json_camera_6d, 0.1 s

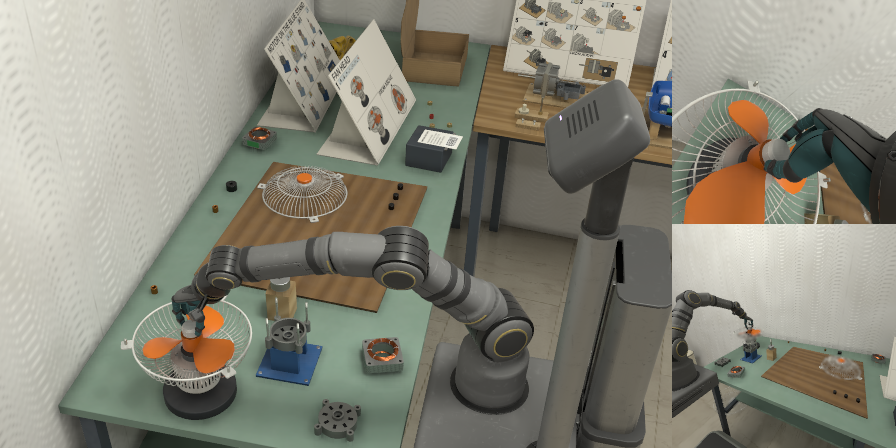R -281 199 1623, 1 82 57, -79 -35 51, 15, tips 14 20 104, 14 59 105, 6 37 54. Base. Camera 1297, -1 -81 -59
{"arm": {"position": [-0.281, 0.199, 1.623], "rotation": [-0.619, 0.455, -0.641, -0.785, -0.346, 0.513], "gripper": 0.015, "thumb": [0.014, 0.020, 0.104], "index": [0.014, 0.059, 0.105], "middle": [0.006, 0.037, 0.054]}, "base": [0.000, 0.000, 0.000]}

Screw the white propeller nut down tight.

{"arm": {"position": [-0.281, 0.198, 1.622], "rotation": [-0.926, 0.227, -0.302, -0.378, -0.541, 0.751], "gripper": 0.000, "thumb": [0.014, 0.036, 0.100], "index": [0.015, 0.041, 0.099], "middle": [0.006, 0.038, 0.053]}, "base": [0.000, 0.000, 0.001]}
